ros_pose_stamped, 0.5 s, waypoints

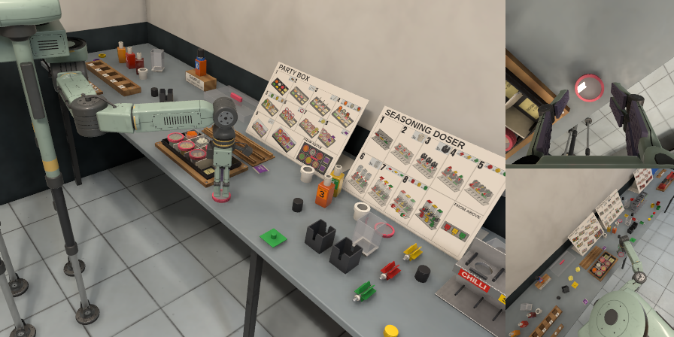R 546 -524 50, 0 0 -100, -48 -88 0, 70. Base. Camera 63 -1466 819, 44 71 -55, 87 -49 7
pose: {position: {x: 0.5459, y: -0.5242, z: 0.0499}, orientation: {x: 0.969, y: -0.246, z: 0.000, w: 0.000}}
gripper: {position: 0.0695}
base: {forward: 0.0000, left: 0.0000, turn_left: 0.000}

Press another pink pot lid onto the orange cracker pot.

pose: {position: {x: 0.5466, y: -0.5234, z: 0.0205}, orientation: {x: 0.969, y: -0.245, z: 0.001, w: 0.001}}
base: {forward: 0.0000, left: 0.0001, turn_left: 0.000}
